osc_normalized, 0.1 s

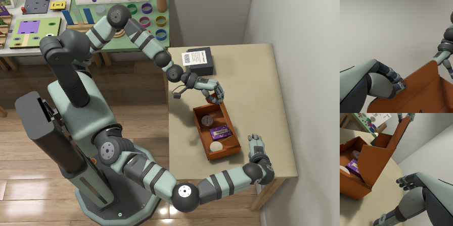R 526 -422 935, 16 23 -96, 56 78 29, 81, tips 13 -10 103, 18 89 104, 3 90 106, -11 90 102. L 502 -226 1048, 20 -68 -70, -70 40 -59, 0, tips 15 -35 103, 17 -45 105, 5 -42 105, -11 -38 101. Base. Camera 66 -699 2155, 20 42 -88, 85 -52 -5

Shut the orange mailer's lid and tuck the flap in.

[0.069, 0.099, -0.023, -0.020, 0.008, 0.063, -1.00, 0.000, 0.000, 0.000, 0.000, 0.000, 0.000, 0.000, 0.000, 0.000, 0.000, 0.000, 0.000, -0.061, 0.017, -0.032, -0.044, -0.098, 0.005, 1.00, 0.000, 0.000, 0.000, 0.000, 0.000, 0.000, 0.000, 0.000, 0.000, 0.000, 0.000, 0.000, 0.000, 0.000, 0.000]
